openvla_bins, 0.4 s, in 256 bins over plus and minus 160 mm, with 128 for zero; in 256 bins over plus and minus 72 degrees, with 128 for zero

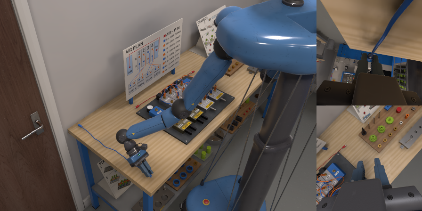R 483 -417 1865, -10 24 96, 98 -13 14, 24. L -46 337 1493, 56 83 6, 65 -48 58, 11. Base. Camera 1279, 2 -75 -66

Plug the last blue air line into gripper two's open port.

128 128 128 128 128 128 66 125 62 131 108 113 153 1 128 128 128
